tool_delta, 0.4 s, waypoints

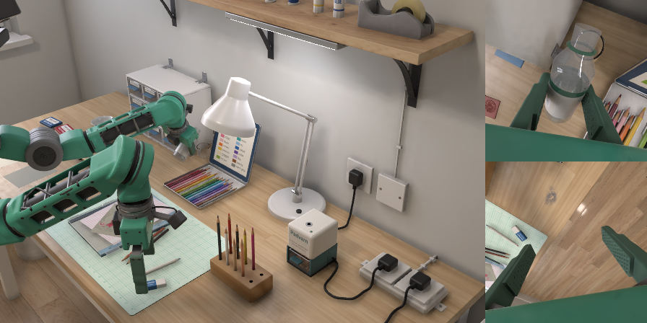R -214 736 861, 0 100 0, 3 0 -100, 104. L -213 904 1650, 8 86 50, 80 24 -55, 45. Base. Camera 956, -1 50 86, 100 3 0

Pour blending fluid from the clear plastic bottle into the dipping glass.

R500500500 L485502508502470510498 B500500500
